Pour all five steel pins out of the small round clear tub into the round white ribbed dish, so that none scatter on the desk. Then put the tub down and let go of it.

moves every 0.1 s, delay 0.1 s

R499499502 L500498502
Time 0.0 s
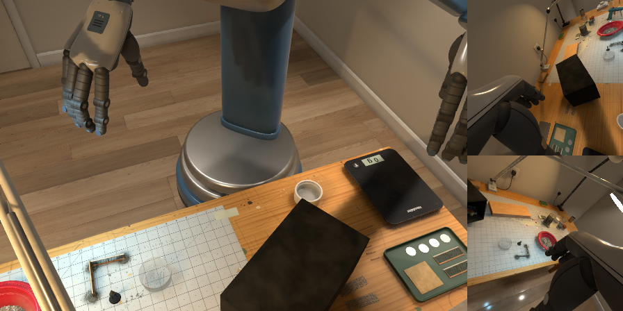C547 R444631411500600500459500409137t521485675i530648677m506649678r482650673l460647646e360565500 L596618383499600500540500591136t521515675i530352677m506351678r482350673l460353646e663617484

hold
Li501500500m501500500r500515502l500503502
L499499501i503500500m502500500r501559491l502531509
Li503500500m503500500r502584458l509576494
Lr503570425l511586454
Lr501532434l507555436
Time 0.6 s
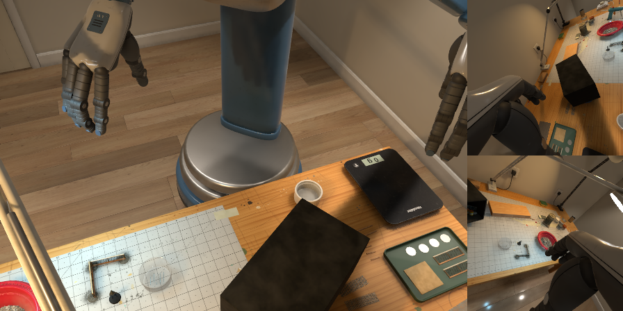C547 R444631411500600500459500409137t521485675i530648677m506649678r482650673l460647646e360565500 L596618383499600501540500591136t521515675i533352677m508351678r484427646l466412650e663617484

Li501500500r501506465l501514451
Ll499498478
Li500502501r501500498l501498492
L495499504t500496501i500507501m500504500l501500496
L489501507t500493502i500510501m500507500l501500498
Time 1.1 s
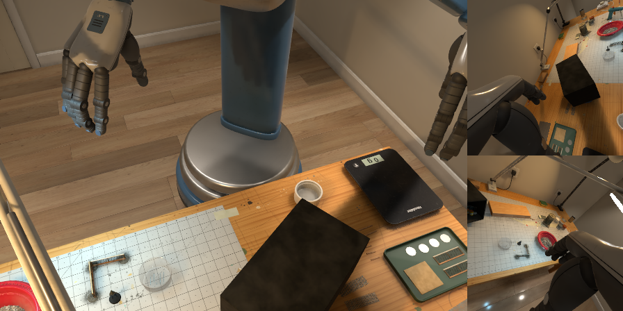C547 R444631411500600500459500409137t521485675i530648677m506649678r482650673l460647646e360565500 L595618383499600501540500592136t521516675i534353677m509351678r486443595l469445586e663617484

L477505512500499501500t500491501i500511500m500510500
L464509517501497503500t500490500i500509499m500511500
L454513520502496505500t500489500i500510500m500511500
L450515519502494506500t500490500i500505500m500511500
L449516517502493507500t500495500i500505500m500505500
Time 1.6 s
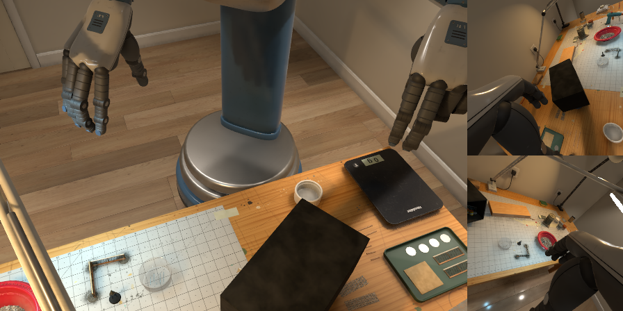C547 R444631411500600500459500409137t521485675i530648677m506649678r482650673l460647646e360565500 L579622390495600502536500593110t522500677i533370678m509367678r486443594l470445585e662618483

L449517515502493508500t500496500i500504500m500505500
L449518512502493509500t500496500m500504500
L448519509502493509500t500496500
L448520507502493509500t500496500i500503500r500500499l501500499
L448521505501493510500t500487500i500507500m500506499r500500496l501499497
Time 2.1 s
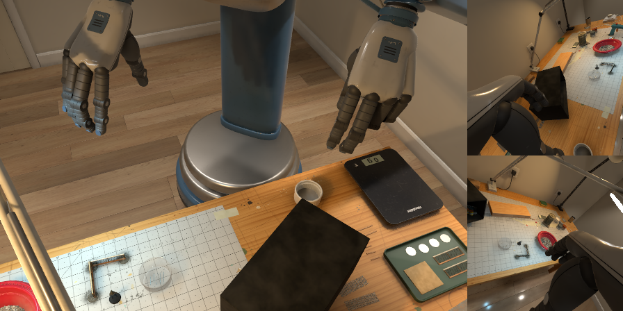C547 R444631411500600500459500409137t521485675i530648677m506649678r482650673l460647646e360565500 L552632396482598505524499597097t522493677i533375678m509375678r486443594l470445585e661614477

L449522502501493510500t500499500i500501500m500501500r500499500l501500500e475528478
L449523499501493510500i500497500m500499500r500500501l500500501
L448524496500493510500r500500502
L448524494500492509500t500503500
L450525492500492509500
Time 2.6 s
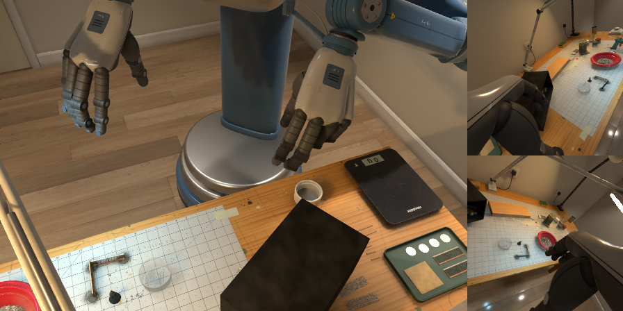C547 R444631411500600500459500409137t521485675i530648677m506649678r482650673l460647646e360565500 L526644395467594504512500599095t521491677i533375678m509375678r486443594l470444585e648626466

L451526489500492509500
R500499501 L452528486499492510500
L454528483499492510500
L456530480499492510500
L458530477498491510500
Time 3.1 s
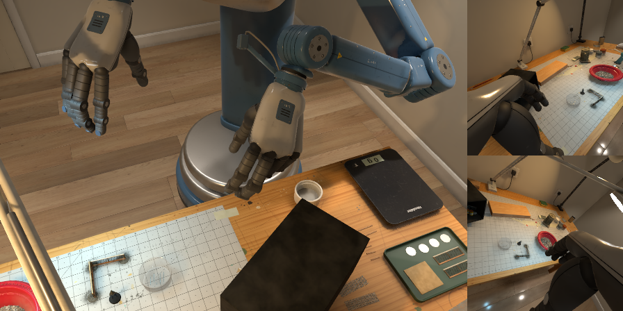C547 R444631411500600500459500409137t521485675i530648677m506649678r482650673l460647646e360565500 L501657387452588500499499600096t521492677i533375678m509375678r486443594l470444585e626649462

L460531474498491510500
L463531471498491510500
L467531468498490510500
L471531465497490510500e460524510
L476531462496490510500e463520508
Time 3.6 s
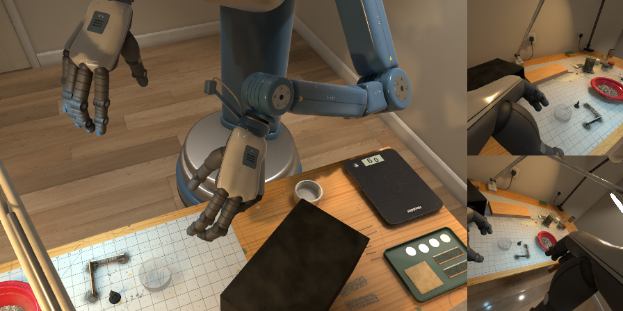C547 R444631411500600500459500409137t521485675i530648677m506649678r482650673l460647646e360565500 L481673372439579491485499599096t521492677i533375678m509375678r486443594l470444585e605665465

L481530461496491509500e465517507
L486526464497492507500e469513504
L491519469498494505500
L496513477498496503500
L499508485
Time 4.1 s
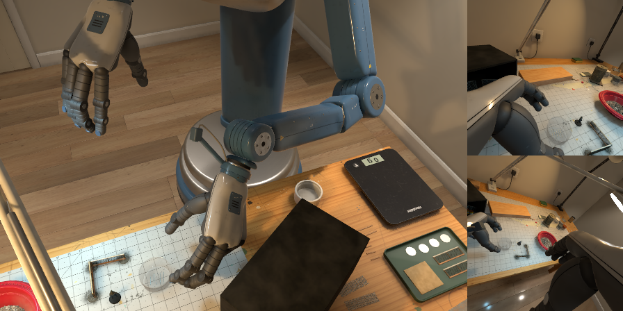C547 R444631411500600500459500409137t521485675i530648677m506649678r482650673l460647646e360565499 L472685354431570482474499597096t521492677i533375678m509375678r486443594l470444585e590671466

L501504492
hold
hold
hold
hold
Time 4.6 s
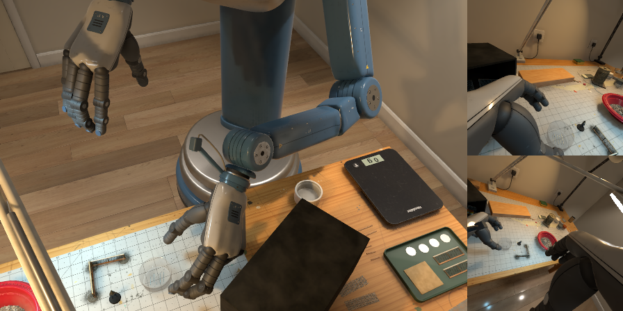C547 R444631411500600500459500409137t521485675i530648677m506649678r482650673l460647646e360565500 L472687351431570481473500596096t521492677i533375678m509375678r486443594l470444585e588672466

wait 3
L500498502
hold
hold
L499499501
L496500500
L492502499t500496500i500502500m500502500r500500498l500500498
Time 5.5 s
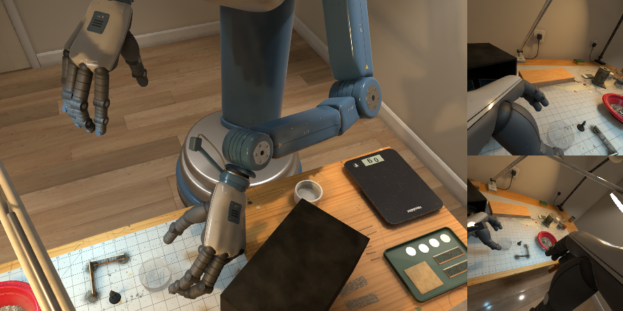C547 R444631411500600500459500409137t521485675i530648677m506649678r482650673l460647646e360565500 L472687351431570480473500596096t521492677i533375678m509375678r486443594l470444585e588672466

L485506498500499500500t500499500i500501500m500501500r500499500l501500500
L480509498t500499500
L478513498t500495500i500503500m500503500r500499498l501500498
L480515498t500498500r500500501l500500501
L487517499t500496500i500505500m500505500r500501501l500500501
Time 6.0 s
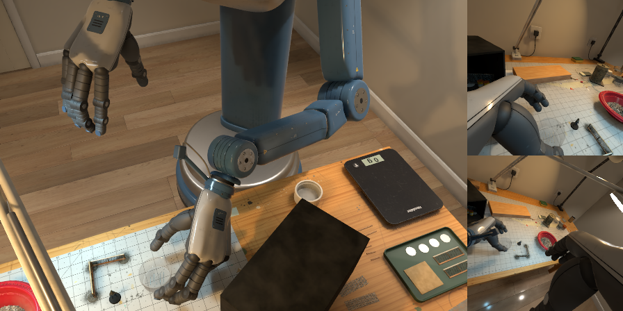C547 R444631411500600500459500409137t521485675i530648677m506649678r482650673l460647646e360565500 L463692349431570480472500596089t522488677i533378678m509378678r486442592l470444583e580673466

L493515500t500495500i500506500m500506500e492501500
L499511500t500492500i500508500m500508500
L500506500t500491500i500505500m500505500
L501503501t500497500i500505500m500505500
Lt499497500i500504500m500504500
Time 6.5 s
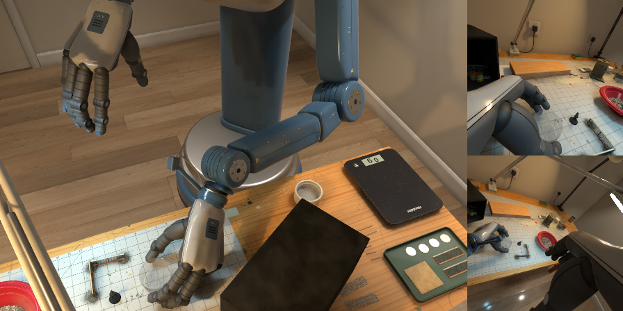C547 R444631411500600500459500409137t521485675i530648677m506649678r482650673l460647646e360565500 L461698349431570480472500596071t522479677i533386678m508387678r486443594l470444585e576674466

Lt500499500i500501500m500501500r500500499l500500499
Lt500496500i500502500m500502500r500499496l500500497
Lt500499500i500503500m500502500r500499500l501500500
Lt500496500i500505500m500505500r500500501l500500501
Lt500495500i500505500m501505500
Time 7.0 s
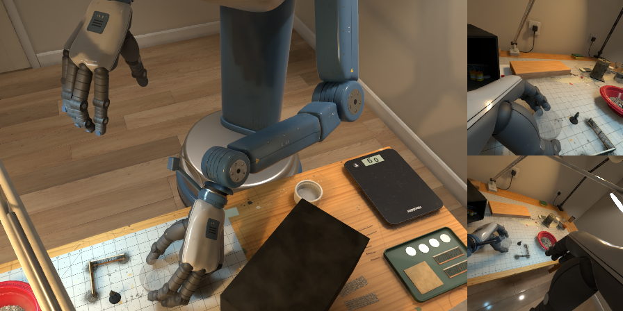C547 R444631411500600500459500409137t521485675i530648677m506649678r482650673l460647646e360565500 L461699349431570480472500596064t522476677i533391678m508391678r486443593l470444584e576674467

Li500504500m501504500
Lt500497499i500501500m500501500r500500499l501500499
Lt500495499i500501500r500500496l501499496
hold
Lt500493499i500504499m500504499r500500496l501499496
Lr500500496l500499497
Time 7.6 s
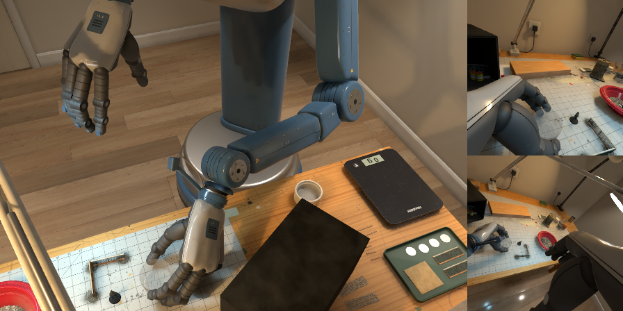C547 R444631411500600500459500409137t521485675i530648677m506649678r482650673l460647646e360565500 L461699349431570480472500596061t521475677i534393678m509392678r486443590l470444581e576674467

Lr500500496l500499497
Lr500499496l500499497
L500494501
L500487502r499499497l500499497
L500473504
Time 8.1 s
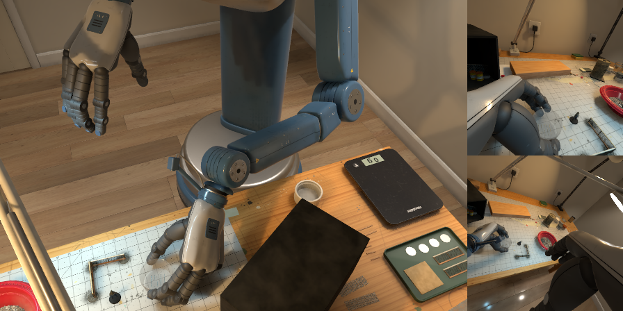C547 R444631411500600500459500409137t521485675i530648677m506649678r482650673l460647646e360565500 L461698349431570480472500596060t521475676i534394678m509393678r486442585l470442577e576674467

L502459508500501500500r499498498
L505448514500502500500e511491489
L511447522500504500500e521489489
L518452530500507500500
L526460535501510500500
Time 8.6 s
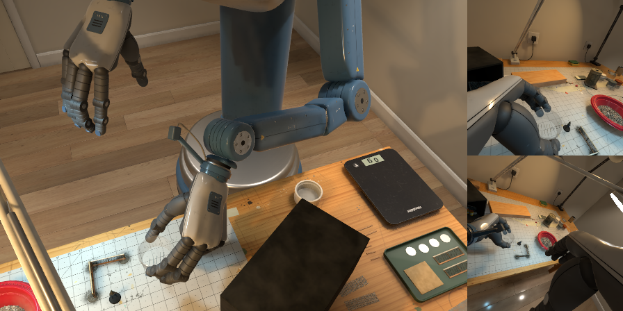C547 R444631411500600500459500409137t521485675i530648677m506649678r482650673l460647646e360565500 L463679354431569481474501596060t521475676i534394678m509393678r486441582l469441575e581672464

L532468537501512497500
L538475537502513493500e553476493
L542479536502513488500t502494499e553469488
L544484534502513484500e551465487
L545488533502513483500e548463488
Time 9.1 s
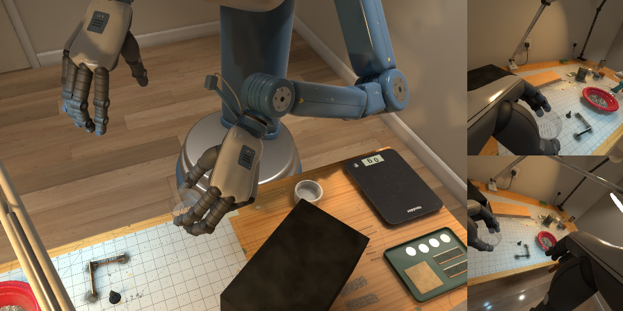C547 R444631411500600500459500409137t521485675i530648677m506649678r482650673l460647646e360565500 L480664372435576493491501600060t522475676i534394678m509393678r485441582l469441575e605663463

L547492531501513482500e547461491
R499499502 L549494529501513482500e547460495
L550496528500512482500e545459498
L551498526499512482500
L551501525498512482500
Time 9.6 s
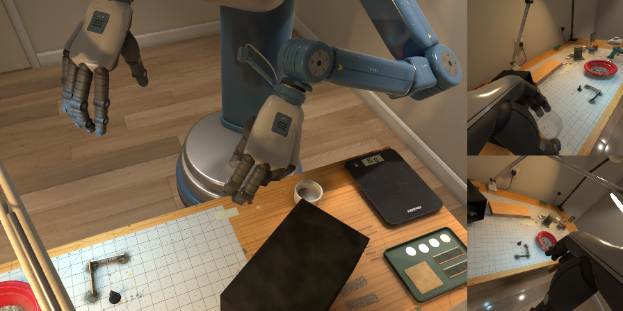C547 R444631411500600500459500409137t521485675i530648677m506649678r482650673l460647646e360565500 L505661387460591503511501599060t523475676i534394678m509394678r485441582l469441575e630644461

L552503522498512482500t499494500
L552506521497512482500
L553509519496512482500
L553513516496511482500
L551517512495508483500
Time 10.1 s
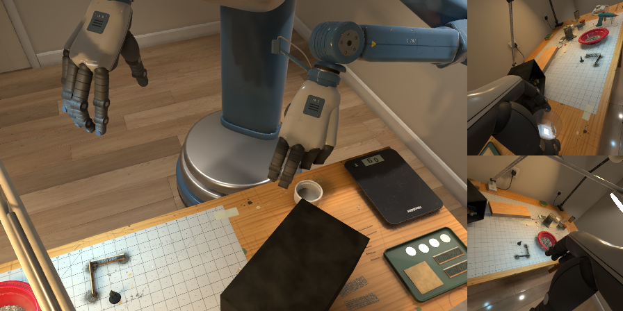C547 R444631411500600500459500409137t521485675i530648677m506649678r482650673l460647646e360566500 L533664398489599502531502595060t522475677i534394678m509394678r485441582l469441575e653620468

L547522509495506485500
L539525505496504488500
L529525500497502492500
L518520498499500495500
L511514498
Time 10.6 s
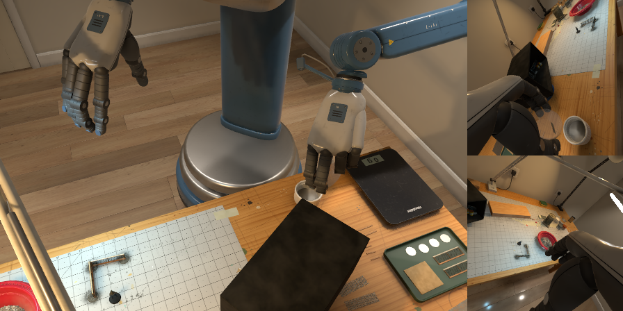C547 R444631411500600500459500409137t521485675i530648677m506649678r482650673l460647646e360566500 L555676401512599494541501591060t522475677i534394678m509394678r485441582l469441575e665597473

L505507499500500499500
hold
hold
hold
hold
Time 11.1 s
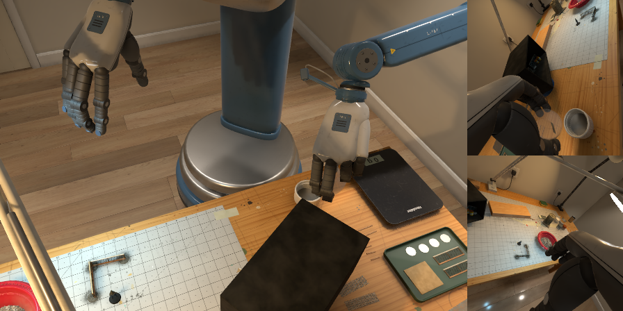C547 R444631411500600500459500409137t521485675i530648677m506649678r482650673l460647646e360566500 L559680400514599494541500591060t522475677i534394678m509394678r485441582l469441575e665597474

L499500502498500498500
L498501502497500494500
L495503505495500489500
L493505506493500485500
L491509507492499483500
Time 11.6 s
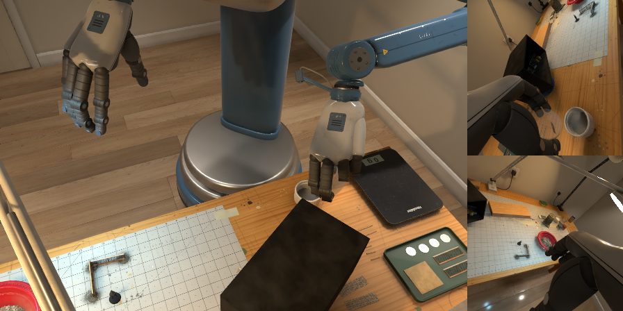C547 R444631411500600500459500409137t521485675i530648677m506649678r482650673l460647646e360566500 L558681400521597490541500591060t522475677i534394678m509394678r485441582l469441575e663606474

L490511507492499481500
L490511507492500481500
L490509507493500482500
L491507506493500484500
L492505505494500485500
